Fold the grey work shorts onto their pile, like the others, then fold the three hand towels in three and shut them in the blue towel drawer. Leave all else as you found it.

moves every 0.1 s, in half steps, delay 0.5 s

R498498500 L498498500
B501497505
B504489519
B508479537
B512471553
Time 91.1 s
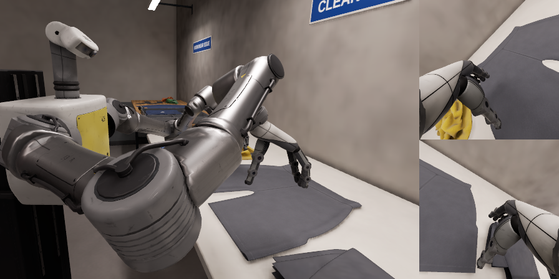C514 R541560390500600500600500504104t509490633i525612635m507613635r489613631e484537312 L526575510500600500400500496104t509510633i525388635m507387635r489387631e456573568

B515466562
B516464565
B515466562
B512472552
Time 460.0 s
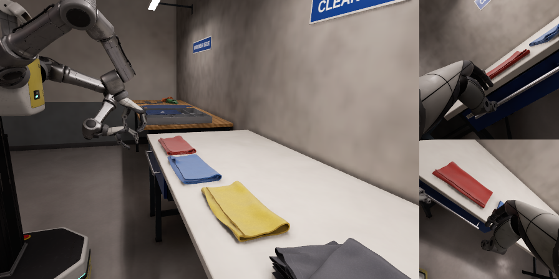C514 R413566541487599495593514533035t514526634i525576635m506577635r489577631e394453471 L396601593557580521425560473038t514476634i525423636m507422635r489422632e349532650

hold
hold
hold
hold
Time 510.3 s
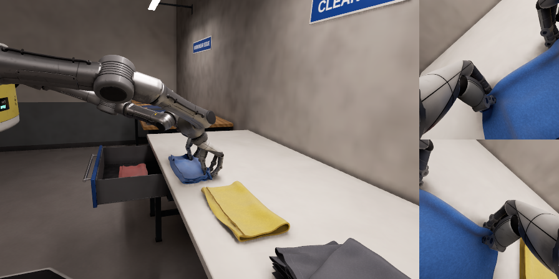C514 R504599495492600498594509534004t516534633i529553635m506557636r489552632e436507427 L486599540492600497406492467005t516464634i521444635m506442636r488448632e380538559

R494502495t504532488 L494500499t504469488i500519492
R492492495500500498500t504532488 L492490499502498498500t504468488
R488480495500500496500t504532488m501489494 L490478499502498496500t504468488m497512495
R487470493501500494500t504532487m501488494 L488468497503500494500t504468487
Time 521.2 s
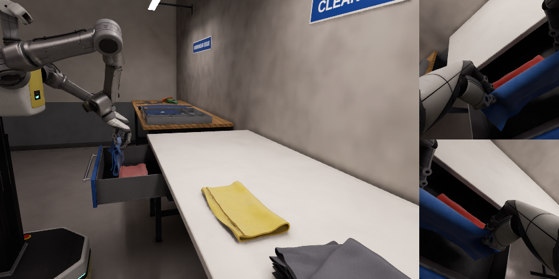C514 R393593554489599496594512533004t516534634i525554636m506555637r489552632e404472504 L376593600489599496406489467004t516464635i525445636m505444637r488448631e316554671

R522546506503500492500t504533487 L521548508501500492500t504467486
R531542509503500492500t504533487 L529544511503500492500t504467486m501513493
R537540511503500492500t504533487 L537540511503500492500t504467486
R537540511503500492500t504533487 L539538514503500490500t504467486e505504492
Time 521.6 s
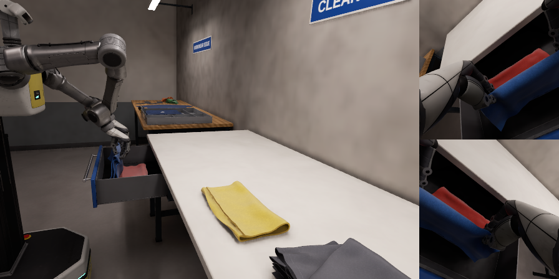C514 R392605554491600497594510533004t516534634i525554636m506555637r489552632e406484507 L376605600490599497406490466004t516464635i525445636m505444637r488448631e312558670

R537540511503500490500t504533487 L539540514503500490500t504467486
R537540511505500488500t504533487 L537540513503500490500t504467486
R535538511505500488500t504533487 L535538511503500488500t504467486
R535538511505500488500t504533487 L537538513503500488500t504467486
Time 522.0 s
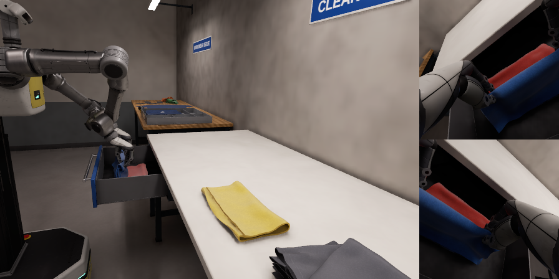C514 R397615556495600498594506533004t516534634i525554636m506555637r489552632e407494508 L381616602494600498406494466004t516464635i525445636m505444637r488448631e310562668

R535536511503500490500t504533487 L535536513503500488500t504467486
R531532511503500490500t504533487 L531532511503500490500t504467486
R525524508503500492500t504532487 L525524508503500492500t504467486
R516514503503500494500t504532487 L518514506501500494500t504467486e507502495
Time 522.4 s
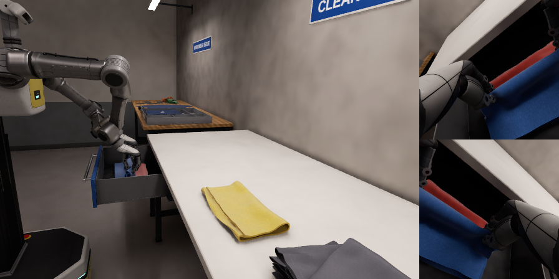C514 R406625559501600500594500534004t516534634i525554636m506555637r489552632e406502510 L389625605500600501406500466003t516464635i525445636m507443637r488448631e310564666

R508508501502500496500t504532487 L510506503t504467486
Rt504532487 L504502502500500496500t504467486
Rt504532487 Lt504467486
Rt504532487 Lt504467486
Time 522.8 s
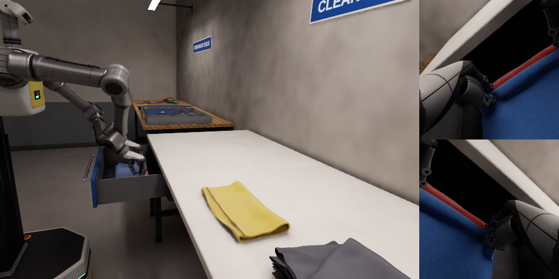C514 R413633562507600502594493534004t516535634i525554636m506555637r489552632e406510511 L397633608507600503406507466003t516464635i525445636m507443637r488448631e311567663

Rt504532487 Lt504467486
Rt503529489i496484493m500490494r500502500 Lt503471489i496517493m499511494r500499500
Rt501513496i499498498m501503498r500511501 Lt501487495i499502498m500498497r500489501
Rt499496499i499516500m500513499r500521500 Lt499505499i500486501m500485498r500484500
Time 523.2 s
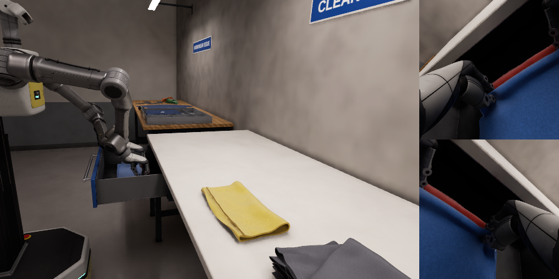C514 R416635563509600503594490533004t516535634i525554636m506555637r489552632e405513511 L399635609509600503406510466003t516463635i525445636m507443637r488448631e311567662

Rt498489500i498520500m499515499r500522500 Lt498511499i500481500m500482498r500482500
Rt498487500i499518499m499513498r500514499 Lt498513500i499481499m499484499r500489499
Rt498488501i499511499m500510499 Lt498512500i500486498m499492500r500491500
Rt499491501i499504500r500502500 Lt499509500i500495499m500498500
Rm500502500 Li500500499
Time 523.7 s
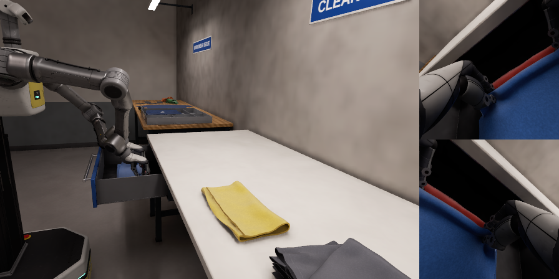C514 R416635563509600503594490533005t516535634i528555636m507558637r489555632e405513511 L399635609510599503406510466005t516464635i525445636m507442637r488444632e311567662

Ri500499500 Li500502500
hold
Rt500498500 Lt500501501
Rt500499500 Lt500500501
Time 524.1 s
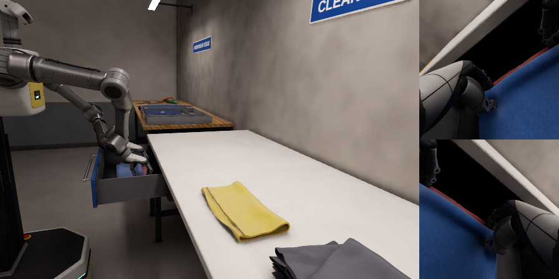C514 R416635563510599503594490533034t515526633i525576635m506575635r489576631e405513511 L400635609510599503406511466036t514475634i524423636m506422635r488426631e311567662

R502498500502500498500 L502498500t500499501
R508498501t500501500 L508496501502500498500
R514498503500500496500 L514496503502500496500t500498500
R516498503500500496500t500502500 L514496503
R514496503502500496500t500502500e499496508 L514496505500500496500t500497500
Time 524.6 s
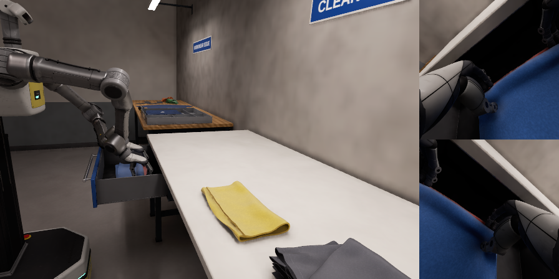C514 R416635563510599503594490533039t514522634i524576635m506577635r488577632e405513511 L399635609510599503406511466040t514479634i525423635m507423635r488423632e311567662

R514492503502500496500t500503500e499496506 L514494505t500497500
R512490505500500496500 L512492503502500496500
R512490503500500496500t500503500 L512490503502500496500t500498500
R508488503 L508486503
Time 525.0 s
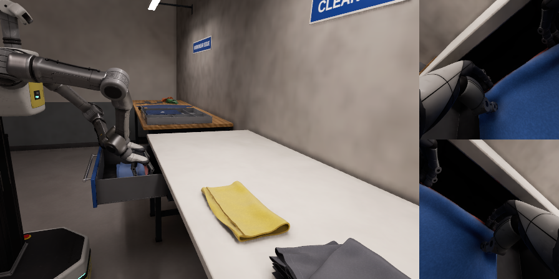C514 R418635563511599504594488533039t514522634i524576635m506577635r488577632e405513511 L402634609511599504407512467039t514478634i525423635m507423635r488423632e312567661

R502484500 L502482500
R494474497 L496472498
R490458495500500502500t500499500 L490458497498500502500t500501499e509478517
R486442495497500506500t500499500 L486442495497500506500
